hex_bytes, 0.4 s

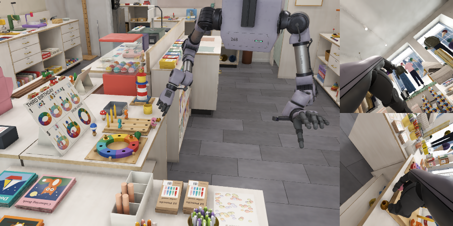R -44 710 1611, -40 89 22, -15 17 -97, 18, tips 15 23 125, 22 70 126, 5 44 74, -11 40 66, -27 38 59. L 476 510 939, -8 45 -89, 3 89 45, 96, tips 15 12 123, 26 -105 124, 5 -106 125, -16 -106 122, -40 -102 103. Base. Camera 779, 0 41 91, 100 1 0

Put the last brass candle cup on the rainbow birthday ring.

7FF803889800800800CF5800800800800800800800800800800800800800800800800800800800800800000800800800800800800800800800800800800800800800800800800
